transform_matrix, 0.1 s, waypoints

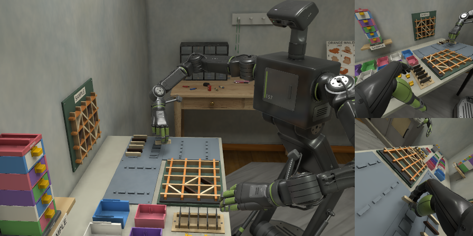R 430 -356 61, 5 6 -100, 40 91 7, 3, tips 15 37 124, 23 56 125, 7 55 125, -10 35 62, -21 40 54. L 534 270 146, -26 -46 -85, -70 70 -16, 96, tips 15 12 123, 21 -106 124, 4 -106 125, -13 -107 122, -28 -104 102. Base. Camera 1103 816 731, -50 -78 -38, -84 54 -2
right matrix: -0.914 0.402 0.052 0.430 0.405 0.912 0.059 -0.356 -0.024 0.075 -0.997 0.061; gripper: 0.003; thumb: 0.015 0.037 0.124; index: 0.023 0.056 0.125; middle: 0.007 0.055 0.125; ring: -0.010 0.035 0.062; little: -0.021 0.040 0.054
left matrix: -0.664 -0.700 -0.264 0.534 -0.550 0.696 -0.462 0.270 0.507 -0.162 -0.847 0.146; gripper: 0.096; thumb: 0.015 0.012 0.123; index: 0.021 -0.106 0.124; middle: 0.004 -0.106 0.125; ring: -0.013 -0.107 0.122; little: -0.028 -0.104 0.102
base: 0.000 0.000 0.000

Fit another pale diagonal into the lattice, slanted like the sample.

right matrix: -0.970 0.237 0.055 0.464 0.240 0.969 0.058 -0.268 -0.040 0.069 -0.997 0.062; gripper: 0.000; thumb: 0.017 0.053 0.118; index: 0.022 0.049 0.122; middle: 0.006 0.049 0.122
left matrix: -0.664 -0.700 -0.264 0.533 -0.550 0.696 -0.463 0.270 0.507 -0.162 -0.846 0.146
base: 0.000 0.000 0.001
